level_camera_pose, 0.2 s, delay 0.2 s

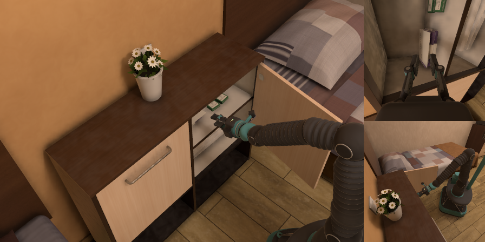R 81 1149 1015, -61 39 69, 35 92 -21, 25. Camera 1263, -4 75 66, 100 5 0
R520787504439539569535592479025

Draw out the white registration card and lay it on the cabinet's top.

R509797503432530567522595479025
